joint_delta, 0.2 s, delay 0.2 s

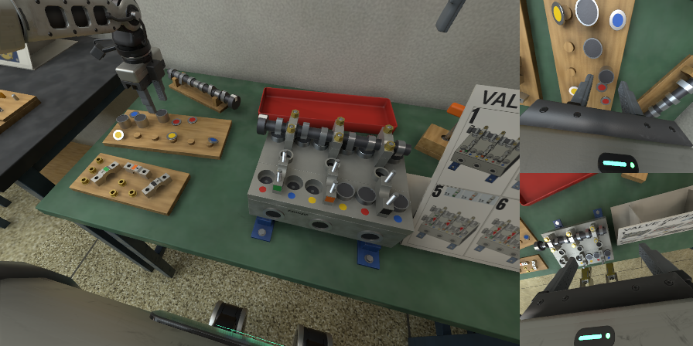R joints 128 33 -108 82 -60 98 -134, 468 -178 350, 0 0 -100, 0 -100 0, 110. L joints 95 45 -117 54 -73 73 -85, 550 415 74, 0 0 -100, 100 0 0, 46. Torso joints 378. Base. Head 14 53. Camera 111 18 462, 58 15 -80, 25 -97 0

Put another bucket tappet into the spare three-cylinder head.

L463488504479501472493500 B500500500
